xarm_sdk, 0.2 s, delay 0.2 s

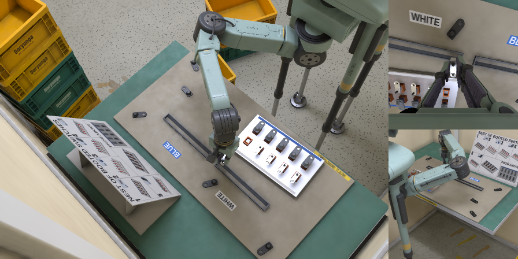R 708 21 87, 6 2 -100, 15 -99 -1, 14. Base. Camera 1084 375 1376, -27 -35 -90, -68 73 -8
arm.set_servo_cartesian([708.1, 20.9, 86.8, -179.6, -3.7, 8.7])
arm.set_gripper_position(98)
base.move(0.0, 0.0, 0.0)

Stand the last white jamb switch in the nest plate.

arm.set_servo_cartesian([700.2, 22.6, 95.9, -179.7, -3.3, 25.9])
arm.set_gripper_position(50)
base.move(-0.1, -0.1, 0.0)
